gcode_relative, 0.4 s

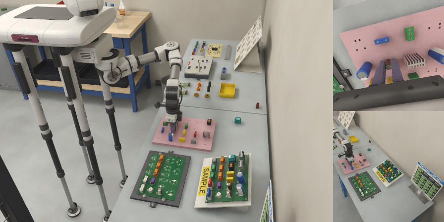R 610 -134 18, 0 1 -100, 0 100 1, 15. Base. Camera 885 -1240 952, -22 78 -58, 97 24 -4

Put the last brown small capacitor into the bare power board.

G91 G1 X0.2 Y-1.0 Z20.9 A0.0 B0.0 C0.0 S8.8
